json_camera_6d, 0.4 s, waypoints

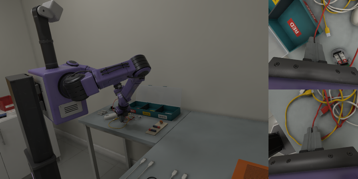R -87 210 1286, -12 78 62, 86 -23 46, 2. L -73 94 1522, 44 89 14, -90 44 1, 2. Base. Camera 573, -12 -96 -26
{"right": {"position": [-0.087, 0.210, 1.286], "rotation": [-0.497, -0.587, 0.639, 0.859, -0.231, 0.457], "gripper": 0.002}, "left": {"position": [-0.073, 0.094, 1.522], "rotation": [0.057, 0.133, -0.989, -0.899, 0.439, 0.007], "gripper": 0.002}, "base": [0.000, 0.000, 0.000]}

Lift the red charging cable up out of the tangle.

{"right": {"position": [-0.087, 0.210, 1.285], "rotation": [-0.498, -0.586, 0.639, 0.859, -0.230, 0.457], "gripper": 0.000}, "left": {"position": [-0.075, 0.087, 1.533], "rotation": [0.068, 0.143, -0.987, -0.898, 0.439, 0.001], "gripper": 0.000}, "base": [0.000, 0.000, 0.000]}
